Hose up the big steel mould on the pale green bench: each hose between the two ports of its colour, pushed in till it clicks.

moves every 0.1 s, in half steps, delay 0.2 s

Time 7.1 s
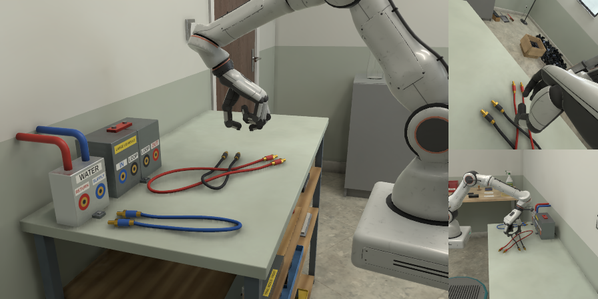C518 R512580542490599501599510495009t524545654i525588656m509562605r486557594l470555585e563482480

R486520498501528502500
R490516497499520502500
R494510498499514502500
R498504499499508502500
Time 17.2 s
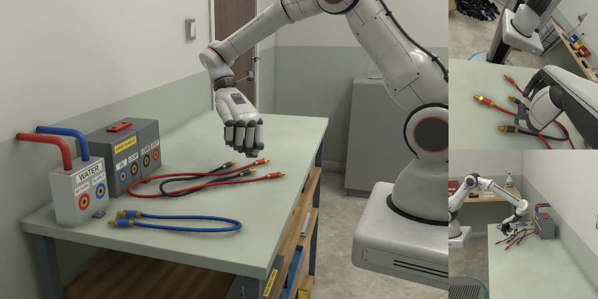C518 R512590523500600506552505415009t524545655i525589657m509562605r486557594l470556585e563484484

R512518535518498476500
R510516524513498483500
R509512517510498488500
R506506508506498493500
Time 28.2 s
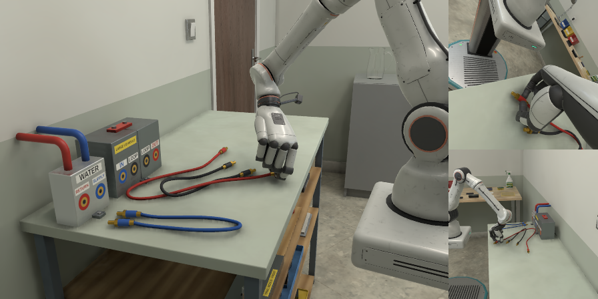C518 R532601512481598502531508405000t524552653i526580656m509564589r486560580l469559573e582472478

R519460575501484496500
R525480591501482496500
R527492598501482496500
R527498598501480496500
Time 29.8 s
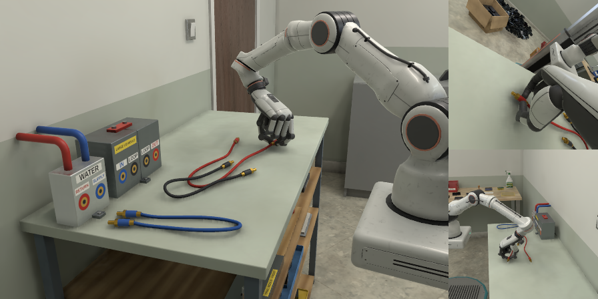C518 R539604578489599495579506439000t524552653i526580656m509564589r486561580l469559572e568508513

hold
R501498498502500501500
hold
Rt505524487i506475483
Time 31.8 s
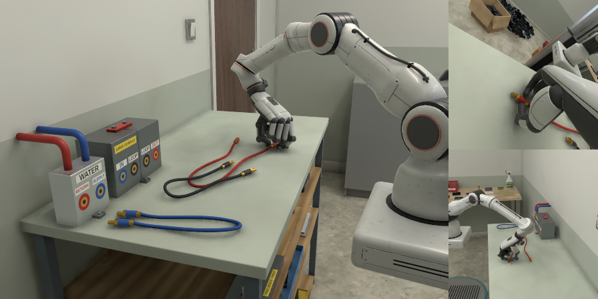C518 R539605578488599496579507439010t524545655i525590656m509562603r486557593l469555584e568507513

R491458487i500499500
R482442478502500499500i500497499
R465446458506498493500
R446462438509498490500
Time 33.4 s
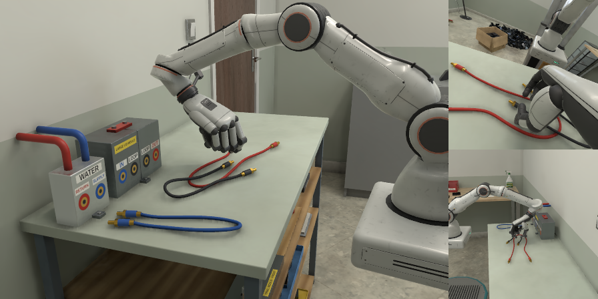C518 R495593531513597522584501445009t524545655i525589657m509562605r486557594l469555584e543503483

R488504486
R495500494
hold
hold
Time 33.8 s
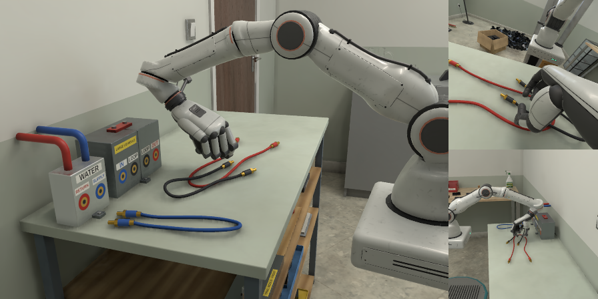C518 R491594527515596523584500446009t524545655i525589657m509562605r486557594l469555584e540506481

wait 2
R509500490502504501500
R519500479502510501500
R535496460501518502500
R547496447501522504500
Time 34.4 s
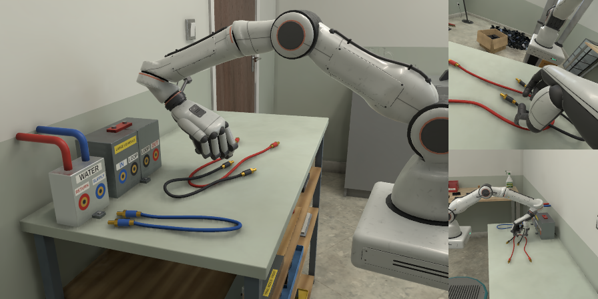C518 R492595525515596524583501444009t524545655i525589657m509562605r486557594l469555584e541503480

R548496443501524504500
R545496449501524502500
R532496464501518502500
R521498477499510502500
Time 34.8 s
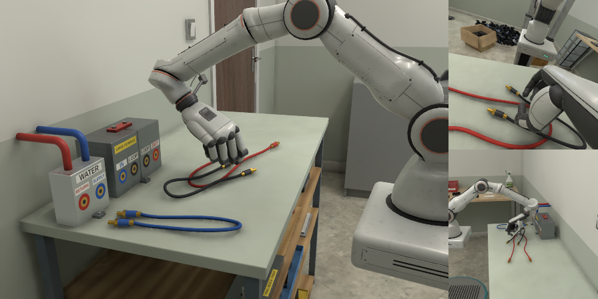C518 R502594515516596523573504431009t524545655i525589657m509562605r486557594l469555584e549491476

R512498487498506499500
R508498494
hold
hold
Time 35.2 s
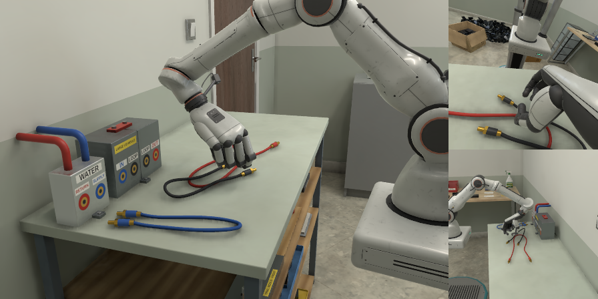C518 R505594510518596523567505426009t524545655i525589657m509562605r486557594l469555584e552489475

hold
R510506507
R520514516499502502500
R530524526
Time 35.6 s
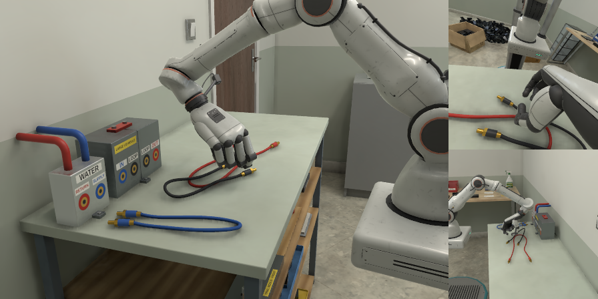C518 R506595510518596522567505426009t524545655i525589657m509562605r486557594l469555584e552489476

R535532529500502500500
R527538521498502499500
R516534511t500502500i500497500
R507522504t500504500i501494500
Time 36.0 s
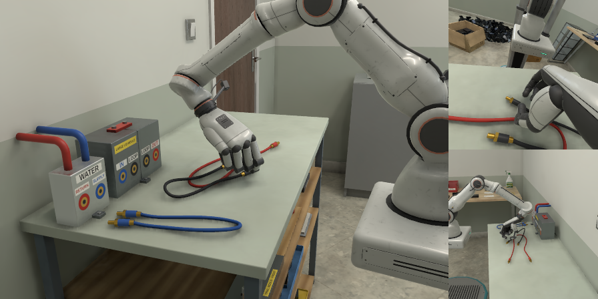C518 R512602516518596521566504425009t524545655i525589657m509562605r486557594l469555584e553490479

R504510501t500504500
Rt500503500i501494500
R502500499t500503500i500494500
Rt500499499i500499499
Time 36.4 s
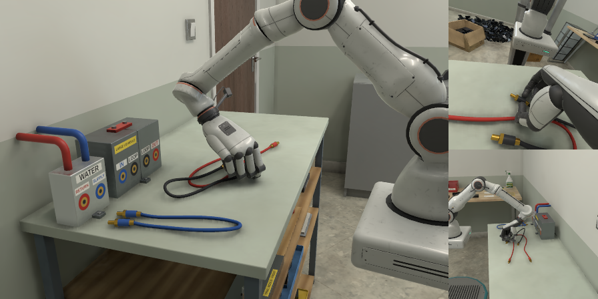C518 R513605516518596521566504425003t524549655i526583657m509562605r486557594l469555584e552491480

Rt501511494i502488493m500500498r500500498l501501498
Rt503523488i505478486m500499495r500500496l501501496
Rt504531483i506471481r500500496
Ri506473482m500500495r500500496l501501496
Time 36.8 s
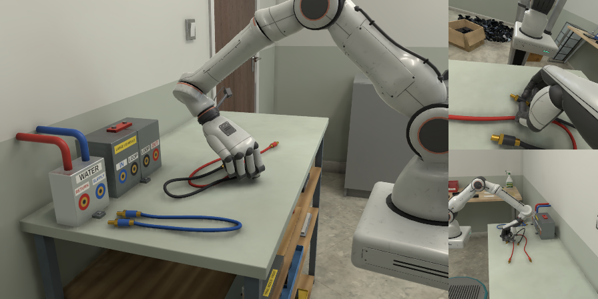C518 R513605516518596521566504425000t524550653i526579656m509562603r486558591l470556582e552491480

Rm500500495r500500496l501501496
Ri506472481m500500496r500500496
Rm500500496r499501496l500501497
R500496500m500500496r499501496l500501497
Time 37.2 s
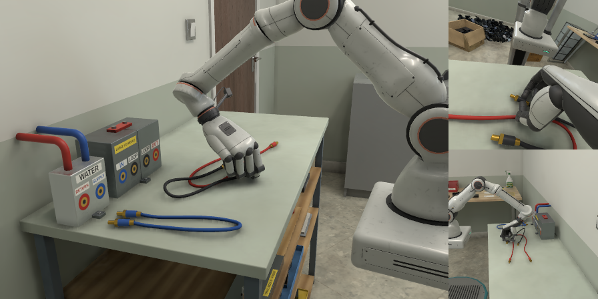C518 R513605516518596521566504425000t524551654i526579656m509561596r486557586l470557577e552491480

R499484498m500500496r500501496l500501497
R497468495t504530483m500501496r500501497l500501497
R493442489500496500500
R488422484500492500500t505530483m500502498r499502498l500501499
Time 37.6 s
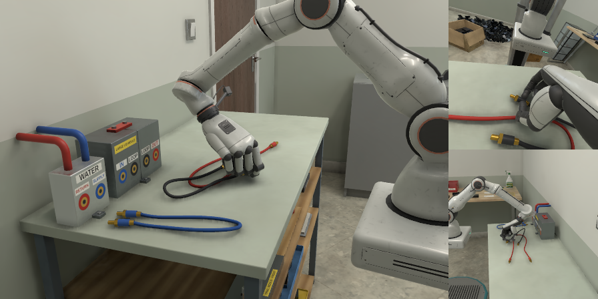C518 R512602516518596521566504425000t524551654i526579656m509562591r486559581l469558574e553489479

R482408478501488498500
R480404475499484498500
R477400472499482498500
R477402472499480496500
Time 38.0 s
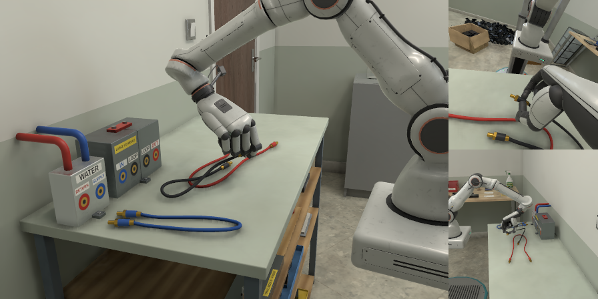C518 R508583512516596522572504431000t524551654i526580657m509564589r485560580l469559572e557484473

R474402469499476496500
R470406468499472496500
R470420466499468496500
R469436464501464498500
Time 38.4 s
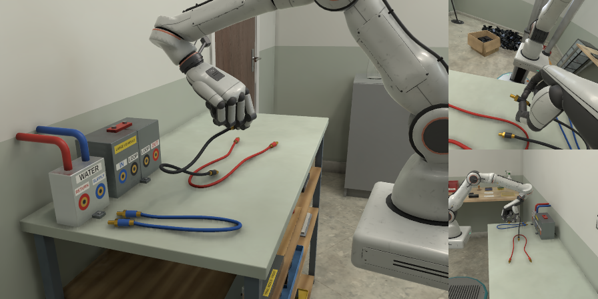C518 R503562505513596524584502445000t524551654i526580657m509564589r485560580l469559572e558481467

R471450464501462498500
R472460467501462498500
R472472469501462498500
R474478469501464498500
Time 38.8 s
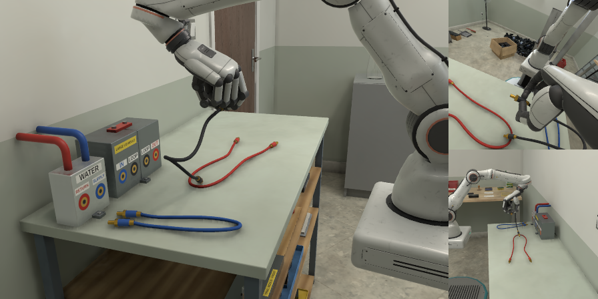C518 R496551498507596526596501471000t524551654i526580657m509564589r485560580l469559572e557480460

R476484470501464498500
R477488472500464500500
R475492472500462500500
R476496474500462500500
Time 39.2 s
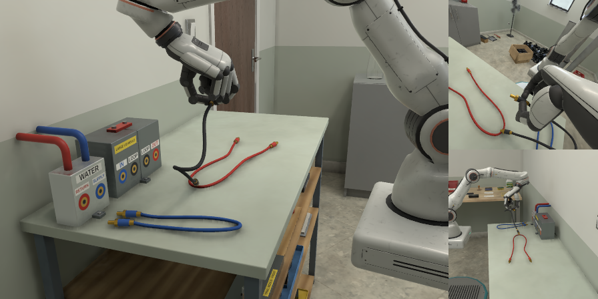C518 R489548491501596528600500498000t524551654i526580657m509564589r485560580l469559572e557479454

R476498474499462502500
R478500475499464502500
R476502474499464502500
R475506478499462502500
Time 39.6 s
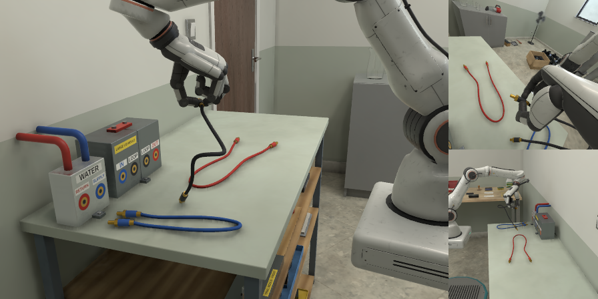C518 R483548485493596527597500526000t524551654i526580657m509564589r485560580l469559572e559477449

R477508480499462502500
R477512480500464500500
R474518482500464500500
R473522486499462502500
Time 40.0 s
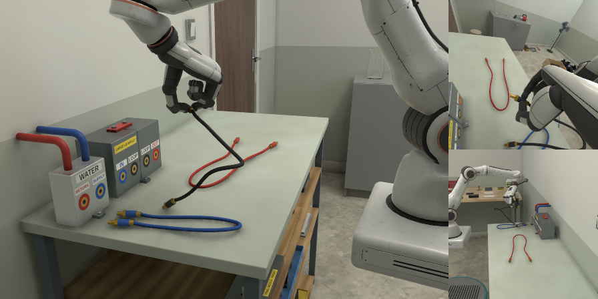C518 R477550481486596524586499552000t524551654i526580657m509564589r485560580l469559572e562475446

R474530490499462502500
R473536492498462501500
R471550498498462501500
R471560506499462502500
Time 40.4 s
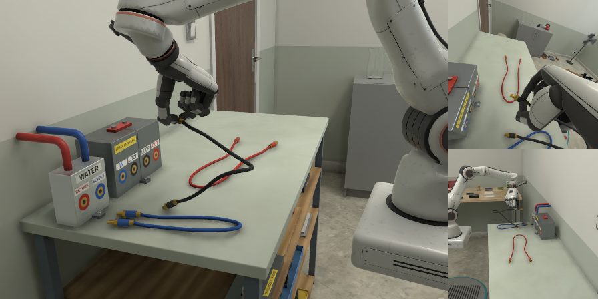C518 R470557477480596519568499574000t524551654i526580657m509564589r485560580l469559572e564474444

R471574519499464502500
R476580532498466501500
R486580552498470499500
R498574570498476499500
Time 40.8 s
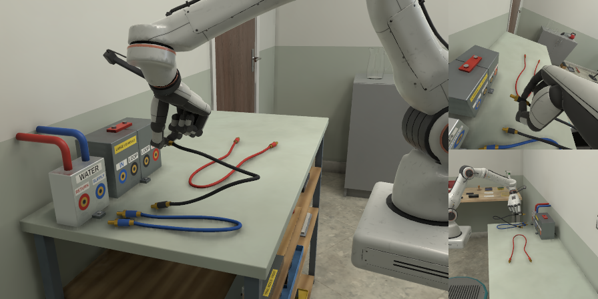C518 R463573480476596512546500589000t524551654i526580657m509564589r485560580l469559572e563475445

R510560584498486499500
R520548594498494499500
R521540596501498498500
R518536593501500498500
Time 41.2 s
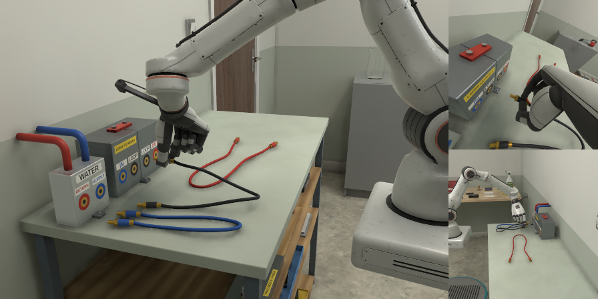C518 R463587496476597508534501594000t524551654i526580657m509564589r485560580l469559572e561476451

R500530571
R484520547
R482510524
R490502512
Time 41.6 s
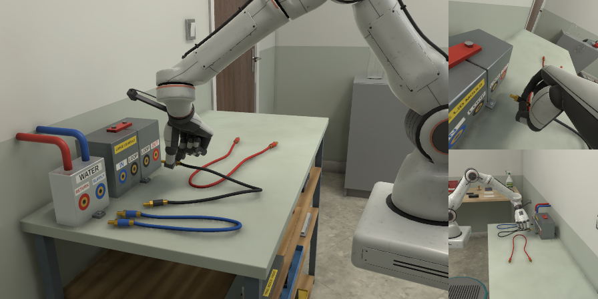C518 R462594511477597507533501594000t524551654i526580657m509564589r485560580l469559572e557479457

hold
hold
hold
hold
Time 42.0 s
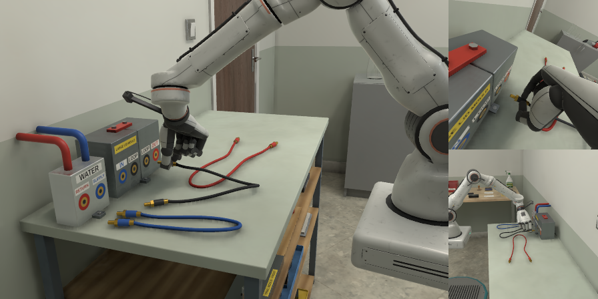C518 R460595513477597508534500594000t524551654i526580657m509564589r485560580l469559572e555480457

hold
R493498504
R481498507499502498500
R474498509
R472496510499502498500
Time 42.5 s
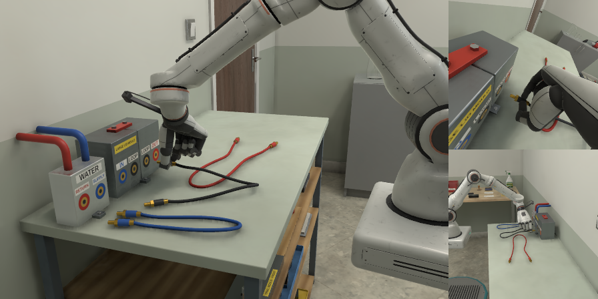C518 R458595513478597508534500594000t524551654i526580657m509564589r485560580l469559572e554482458

R476496510
R479496508
R484498506
R486496504
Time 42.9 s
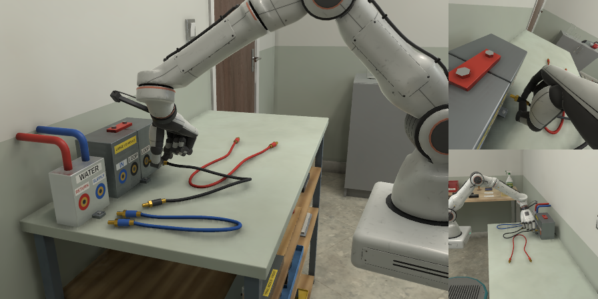C518 R452595515479598508535500594000t524551654i526580657m509564589r485560580l469559572e549486459

R493498504
hold
hold
hold
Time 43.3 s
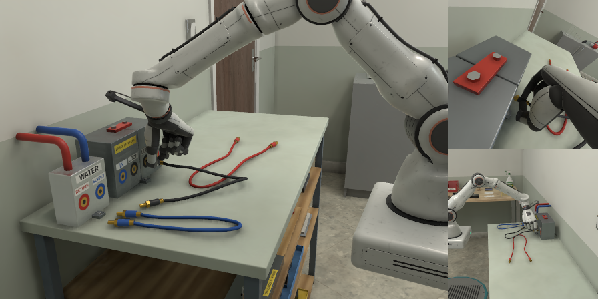C518 R451595516479598508535500594000t524552654i526580657m509564589r485560580l469559572e548487459

R495496503
R488496505500502500500
R483496507500506500500
R481496507500508500500
R484496506500510500500
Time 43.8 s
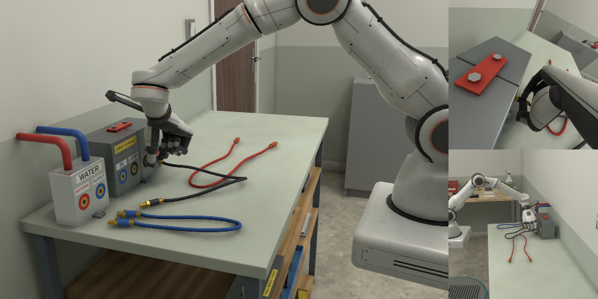C518 R449594516479597508537500593000t523552654i526580657m509564589r485560580l469559572e546489460

R484494506501508502500
R484496506
R486494506500502500500
hold
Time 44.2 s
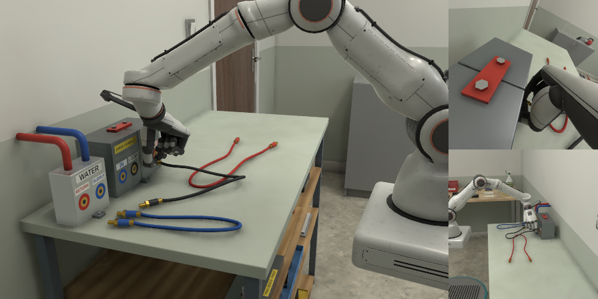C518 R448595516479597510543500590000t520552654i526580657m509564589r485560580l469559572e544491460

hold
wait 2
R488494505500500500500
hold
hold
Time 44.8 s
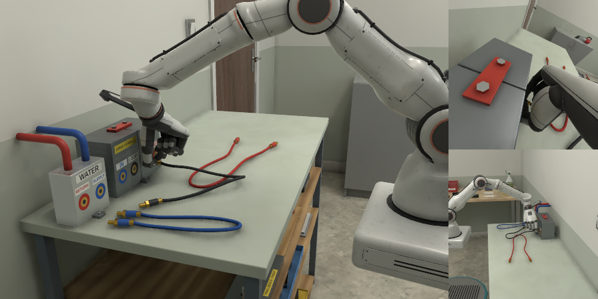C518 R448595517480597510544500590000t519552654i526580657m509564589r485560580l469559572e543492460

R494494505500492500500t505515493i503484491
R501494502500486500500t501500500i500499500
R502496501500490500500t500499500i500501500
Rt500498500i500502500
Rt500498500i500502500
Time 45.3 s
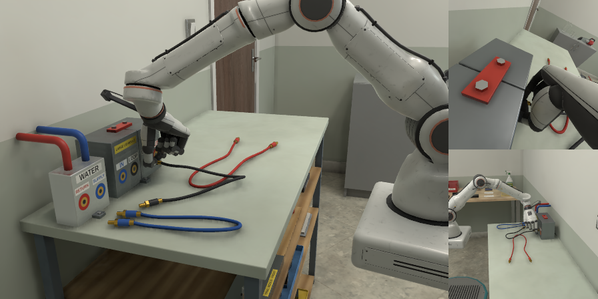C518 R448594517479597509539500592000t519551654i526581658m509564589r485560580l469559572e545490460

Rt500497500i500502500
Rt502494500i499507499m500499506r500500504l501498503
R504498499500498500500t503495500m500499508r500498505l500498504
R511498497501498502500t504498500i500504499m500500508r501496506l501497508
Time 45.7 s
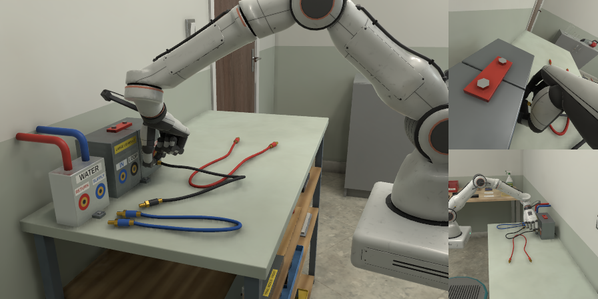C518 R448594517479597508538500592004t519548654i525584658m509564589r485560580l469559573e545490460

R518500495501496504500m500500508r500498507l500499505
R525502495503496505500i500499500m500499507r500500506l501500503
R525504495503496505500m500500503r500501505l501500502
R519502493501496504500t501500501m500500503r500500503l501500502
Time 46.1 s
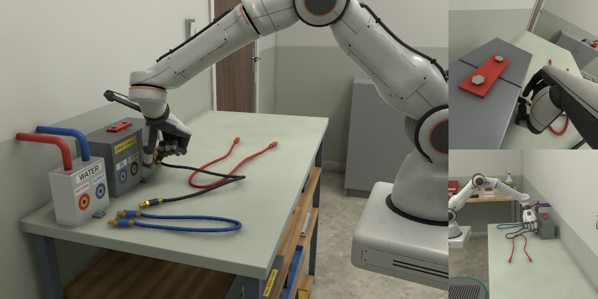C518 R450595516477597509536500593010t523545654i525589656m509562601r486557589l469556580e549486459

R512502495r500500503l500500502
Rl500500502
R502500501500500500500
R502498501t500503500i500497500l501499502
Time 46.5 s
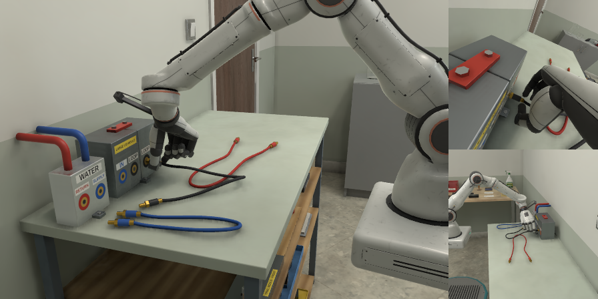C518 R453596515474596509534500594009t524545655i525589657m509562605r486557593l469556583e551484458

Rt500505500i501495500l501499501
Ri501495500
Rt500503500i501495500
Rt500503500i500495500
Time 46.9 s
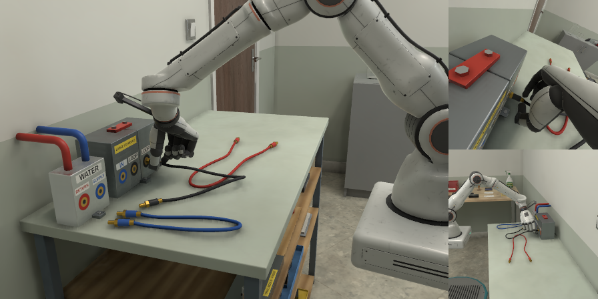C518 R453596515474596509534500594004t524548655i525585657m509562605r486557594l470555585e551484458

Ri500495500
Rt500503500i500498500
Rt500500499i500499499
Rt501510494i502489493m500500498r500500498l500500498
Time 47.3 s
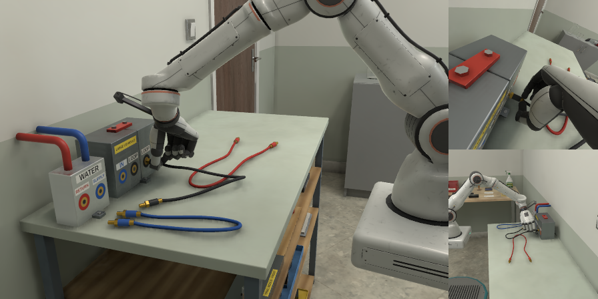C518 R453596515475596509534500594000t524551655i526580657m509562605r486557594l470555585e551484458

Rt503522487i505477486m500499495r500500496l501500496
Rt504530483i506471481r500500496
Rt504529483m500500495r500500496l501501496
Rm500500495r500500496l501501496
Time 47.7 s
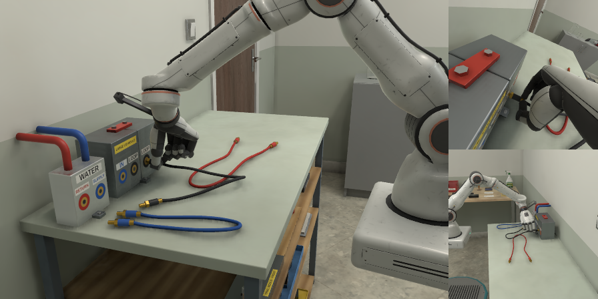C518 R453596515475596509534500594000t525554653i526578656m509561601r486557590l470555581e551484458

Ri506472481m500500496r500500496
Rm500500496r500501496l500501497
Rt504529483m500500496r500501496l500501497
R500494500m500500496r499501496l500501497
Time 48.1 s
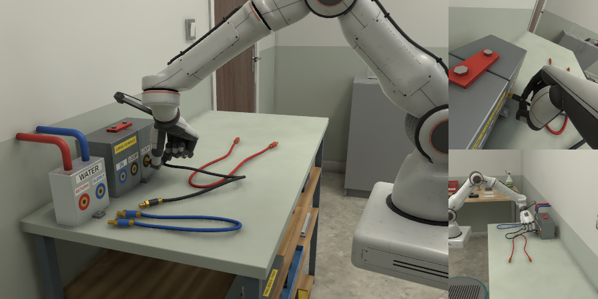C518 R453596515475596509534500594000t525554654i526578656m509562595r486557586l470557577e551484458

R498492501m500501497r499501496l500501497
R493492504t504526484i506474482m500502498r499501497
R486494506501502502500t504524486i505476485r500502499l500501499
R479494508501506502500t504521488i505478487r500502500l500501500
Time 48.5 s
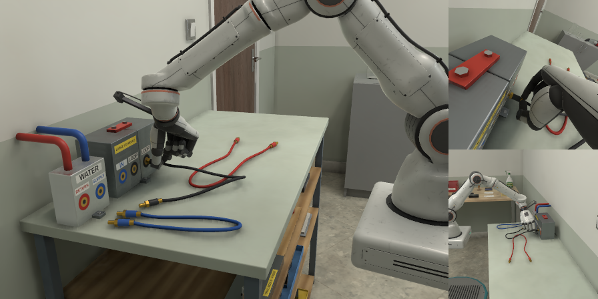C518 R453595515475596509534500594000t524554654i526578656m509563591r486558581l469558573e551484459

R474492509500508500500t504520489i504479488m500500501l500500501
R468492509500508500500t505519490i504480489m500500502r500501501l501499502
R468494509499508502500t507520489i505479487
hold
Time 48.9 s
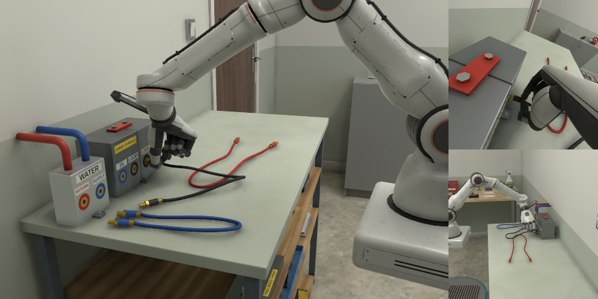C518 R452595516476596511541500591000t519555654i526579657m509563591r486560581l469559574e548487459

hold
R472492510502502501500t509521489i505477486
R470492510502510501500
R470492510502512501500t510522488i505476485
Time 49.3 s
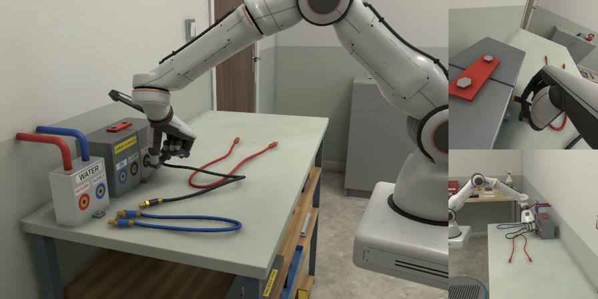C518 R451595516476596512545501589000t518555654i526579657m510563592r486560582l469558574e546489459

R470490510500510500500
R472492508500504500500t511523487i506475484
R479494508
Rt512524486i506474483l500501500
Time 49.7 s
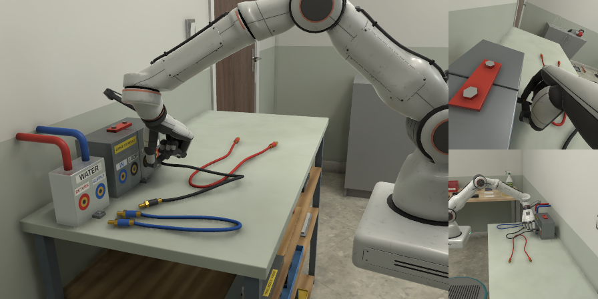C518 R450595516477596514553500585000t516555654i526579657m510563592r486560582l469558575e543492459

hold
R481494509500494500500m500500499
R490496505500482500500t510517491i504481488m500499502r500499502l501499502
R499496504502470501500t508502497i501497495m500498506r500497505l500500504
R499498502500476500500t506491501i499508499m499499512r500497510l500498506
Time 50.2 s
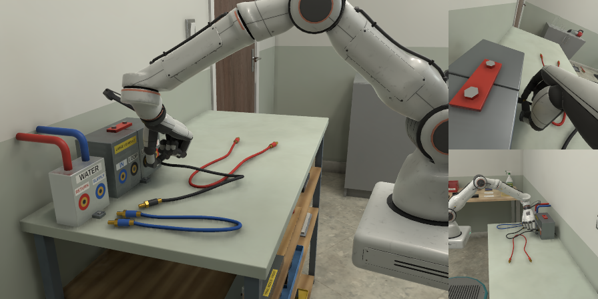C518 R450595516477596513549500587000t517555654i526579657m510563592r486560582l469559575e545490459

Rt506490502i499510500l500499504
Rt507489502i498510501m499501507r500500506l500499503
R504496501500500500500t502496500i499504500m500500503l500500502
R506484500i499500500l500500502
